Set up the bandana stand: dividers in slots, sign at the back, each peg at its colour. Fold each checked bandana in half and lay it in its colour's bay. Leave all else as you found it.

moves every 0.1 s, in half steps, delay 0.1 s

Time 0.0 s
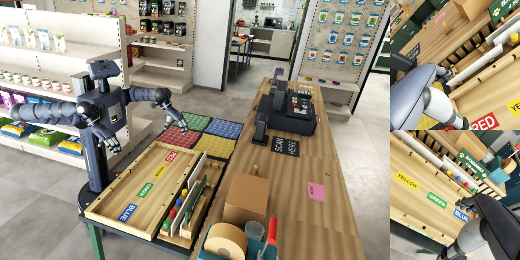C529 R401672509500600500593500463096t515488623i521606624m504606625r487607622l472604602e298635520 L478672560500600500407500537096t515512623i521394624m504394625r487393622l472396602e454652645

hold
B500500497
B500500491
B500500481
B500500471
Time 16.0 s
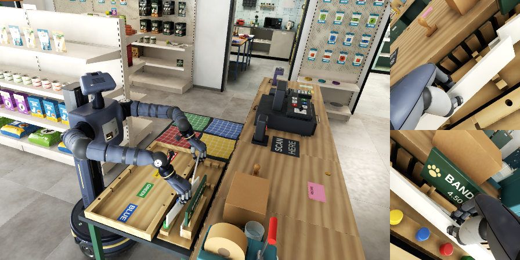C529 R493701460500600500596500471001t517539624i522557626m505555625r488553621l473551609e390646468 L512705537500600500408500539001t517461623i520444626m504446625r487450621l473450608e473675624

R496482501 L491482504
hold
R500498500t503537479i497475487m500489494 L500498502
hold
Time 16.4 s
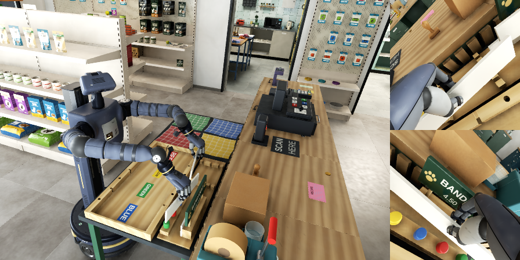C529 R493697460500600500596500471001t517540624i522557626m505555625r487553621l473551609e389644468 L510700538500600500408500540001t517461623i520444626m504446625r487450621l473450608e473673625

Lt502465481
hold
R500500500500498500500
R496498499500496498500 L496500501500504498500
R492496500500492498500 L493498504499508498500t501465481
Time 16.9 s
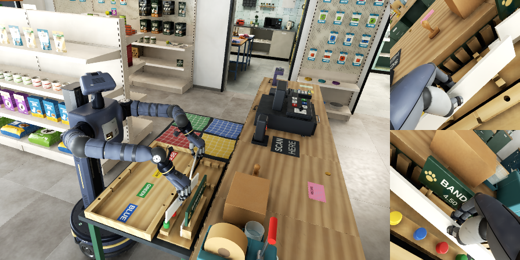C529 R493697460500600500596500472001t516539624i522557626m504555625r487552621l473551609e389644468 L510700538500600500408500540001t517461623i520444626m504446625r487450621l473450608e473673625

R484494500501486496500 L486498507497516497500
R478492499503478497500 L479498511495522495500e503504540
R473492502503472497500 L474500512493528494500
R470496503503470497500 L474498512491530494500
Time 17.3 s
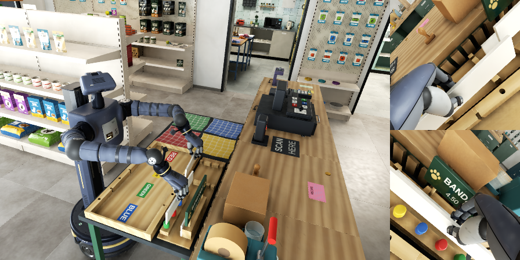C529 R489696459502600501599498484001t516539624i522557626m504555625r487552621l473551609e385645465 L506700540503600497414504551001t516461623i520444626m504446625r487450621l473450608e473674630

R468498507500470498500t502537480i497475487 L474500514493532494500
R467498511500470500500e473506485 L474498514493532494500t500466481i499527486
R466500513502468500500e476500490 L474498514495532495500
R468500513502468500500e477498493 L473500512497532497500
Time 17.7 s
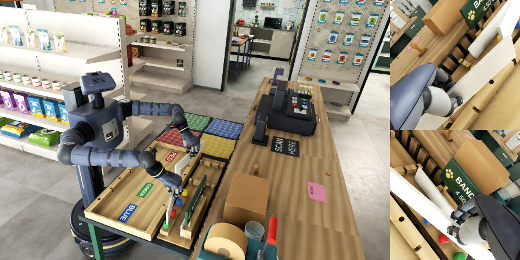C529 R482696461503600502600497507001t516539624i522557626m504555625r487553621l473551609e378648460 L501700542506599491429511570001t516461623i520444626m504446625r487450621l473450608e473677640

R469500511500468500500e479500493 L473502512500532500500
R468500513500468500500e481496495 L473500510500532500500
R467500511500468500500e481502493 L474500512500532500500
R467500511500468500500e483502494 L473500512500532502500
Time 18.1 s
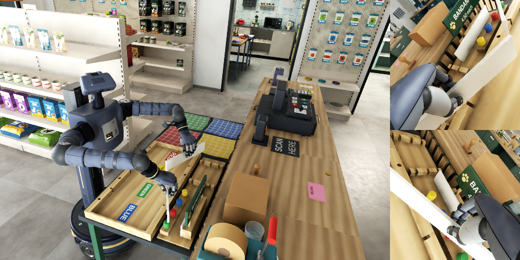C529 R476696464502600503595497530001t516539624i522557626m504555625r487553621l473551609e374648459 L495701544505599489448512584001t516462623i521444626m504446625r487450621l473450608e473679646

R466502513500468500500e487502495 L475500511500532502500
R468500513502470500500 L473502510500532500500t499466482
R468500513502470500500 L473502512500532500500
R469500511500468500500 L473500512500534500500
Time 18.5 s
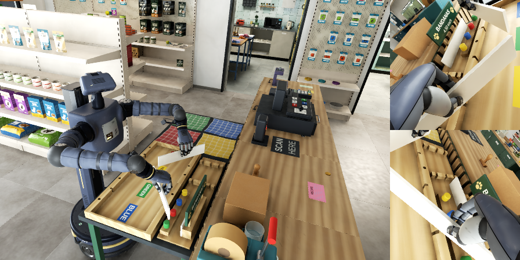C529 R469696466502600504586497551001t516539624i522557626m504555625r487553621l473551609e370649457 L489701547502599488469512594001t516462623i521444626m504446625r487450621l473450608e472681650

R467500511500468500500 L473500510500534502500
R468500513500468500500 L473500510500532502500
R468502513500468502500 L475500511500532500500
R468500513500470502500 L474502512500532500500
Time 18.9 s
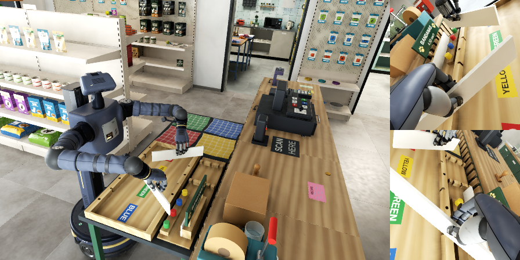C529 R462696468501600504571497570001t516539624i522557626m504555625r487553621l473551609e368651456 L484701549499599488493512599001t516462623i521444626m504446625r487450621l473450608e471683652

R467500511500470500500t501537480i497474487e496492501 L473502512500532500500e498502501
R467500511502468500500e495488503 L473500510500532500500
R468500513500468500500e500498500 L473500510500532500500
R468500513500468502500 L473500510500532500500
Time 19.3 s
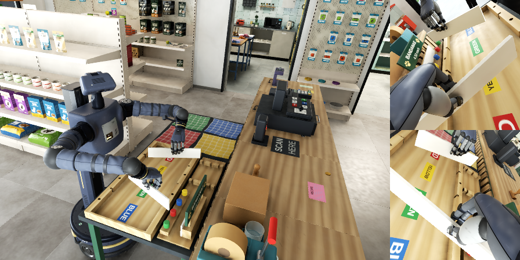C529 R455697471500600504553497585001t516539624i522557626m504555625r487553621l473551609e367650456 L478702551496599488517512598001t516462623i521444626m504446625r487450621l473450608e471685652

R469502511500470502500 L473502510502532500500
R471504512500472500500 L475504511502530500500
R474508512500476500500 L477508509500526500500t498466482
R477512511502482500500 L479510509500522500500
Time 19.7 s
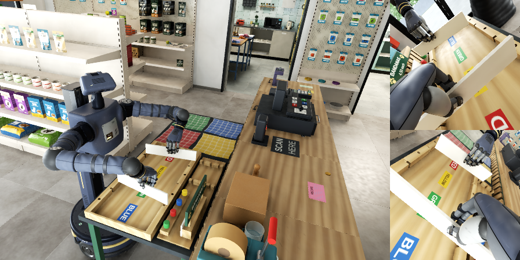C529 R448698473499600503534497594001t516539624i522557626m504555625r487553621l473551609e366651455 L472703553494599490538512592001t516462623i521444626m504446625r487450621l473450608e471686651

R481516510502486500500 L480514508500516502500
R482520508500488502500 L480518508500512500500
R484520507500488502500e498494501 L482518508500512500500
R486518507500490500500e498492501 L484516507500512500500
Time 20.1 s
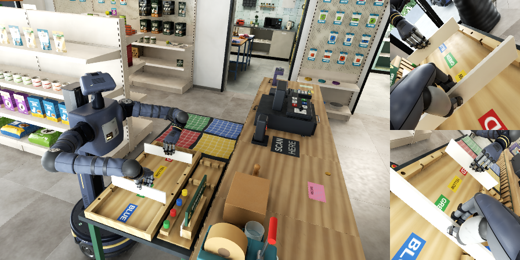C529 R444701475498600504524497597001t516539624i522557626m504555625r487553621l473551609e365653455 L468706555493599491549512586001t515462623i521445626m504446625r487449622l473450608e471689650

R490512508500492500500e498498500 L488512505500508500500
R493510504500494500500e498500500 L491508502502506500500
Rt501536480i498473486 L496504501
R498500501
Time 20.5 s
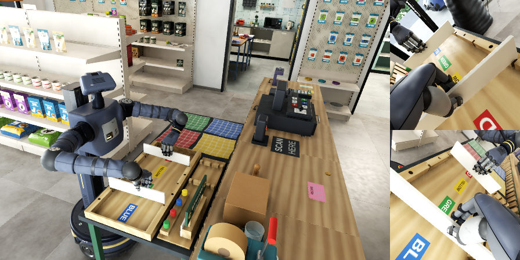C529 R442704476498600504518497598001t516539624i522557626m504555625r487553621l473551609e365652455 L466708555492599492554511583001t515462623i521445626m504446625r487449622l473450608e471690650

hold
hold
R500502500
R500504500500500502500 L500500500498498500500
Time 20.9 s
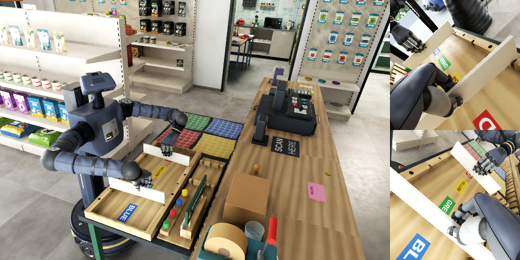C529 R442704476498600504518497598001t515539624i520557626m504555625r487553621l473551609e365652455 L465709556492599492554511583001t515462623i521445626m504446625r487449622l473450608e471691650

R500506500 L500504502499496498500
R500506502r501498500 L500506502500496498500t497466482m500507496r501506497
R500508502500500502500 L500506502500496500500
R500508502 L500504500500496500500
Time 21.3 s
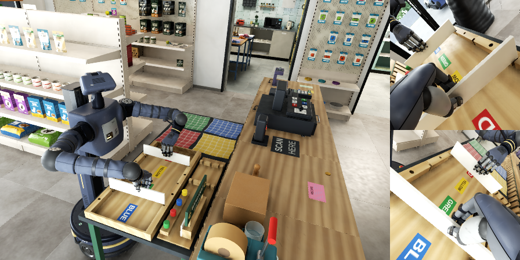C529 R442706476497600503518497598001t515539624i520557626m504555625r488553622l473551609e365652455 L466710556493599491552511585001t515462623i521445626m504447625r487449621l473450608e470691651

R500506502 L500504502
R500504502 L500502502500498498500
hold
hold
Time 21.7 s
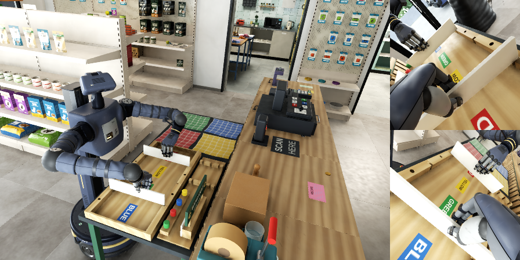C529 R442707477496600503518498598001t515539624i520557626m504555625r488553622l473551609e365653455 L466710556494599491550511586001t515462623i521445626m503447625r487449622l473450608e470691652

hold
L498500500500498500500m501506497
R498500500498500501500 L499500498502496500500
L499502498
R500502500500500500500 L498504500502498499500
